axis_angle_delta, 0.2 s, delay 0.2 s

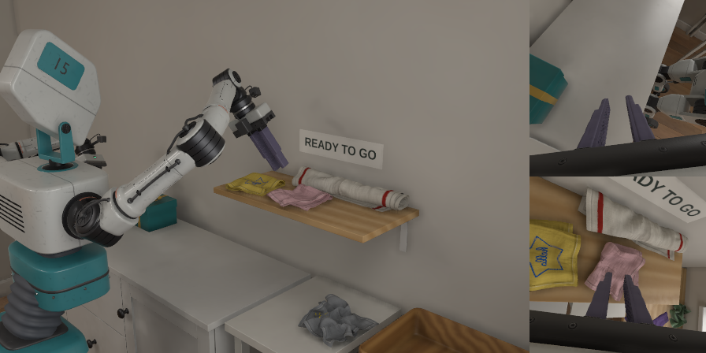R 527 -359 440, 35 -40 -85, -1 -90 43, 22. L 388 357 206, 6 -53 -85, -82 -51 26, 30. Base. Camera -529 -1360 839, 68 68 -29, 71 -71 -1

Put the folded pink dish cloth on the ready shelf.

right position: -0.9 -1.0 0.6; rotation: 0.92 -0.35 0.19 3.3
left position: 0.0 0.0 0.0; rotation: 0.91 -0.40 0.12 0.1
base: 0.0 0.0 0.0
